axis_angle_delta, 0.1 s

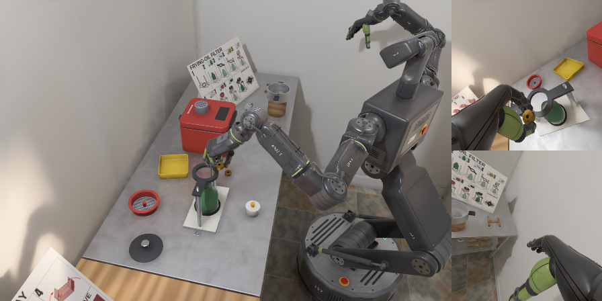R 402 -310 345, 0 0 -100, 99 -16 0, 96, tips 15 -12 123, 21 106 124, 4 106 125, -13 107 122, -28 104 102. L 284 648 246, 1 0 -100, -73 -69 0, 21, tips 15 -26 124, 24 -61 125, 6 -63 126, -10 -42 56, -22 -42 51. Base. Camera -386 1221 1049, 57 -51 -65, -67 -74 0

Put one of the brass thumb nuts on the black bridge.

right position: 0.0 0.0 0.0; rotation: -0.95 0.24 0.19 0.1
left position: -0.6 5.2 0.2; rotation: 0.05 -0.05 1.00 7.0; gripper: 0.6; thumb: 0.2 -2.0 -0.6; index: -0.2 0.9 -0.3; middle: -0.1 1.1 -0.4; ring: 0.0 0.0 0.0; little: 0.0 0.0 0.0
base: 0.0 0.0 0.0
